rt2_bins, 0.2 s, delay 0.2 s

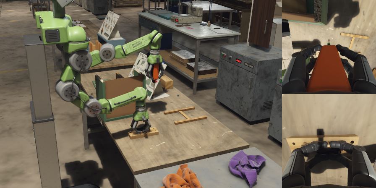R 437 -142 21, 1 0 -100, -100 3 -1, 2, tips 18 -10 130, 18 9 130, -18 6 129, -18 -6 129. L 599 37 301, 0 0 -100, 99 13 0, 35, tips 20 24 145, 18 -27 146, -18 -24 146, -18 26 146. Base. Camera -167 -1741 988, 33 86 -39, 94 -35 0

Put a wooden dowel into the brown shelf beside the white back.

0 128 128 130 128 128 128 255 128 128 128 128 128 128 128 128 128 128 128 128 128 128 128 128 128 128 214 128 128 128 128 128 128 128 128 128 128 128 128 128 128 128
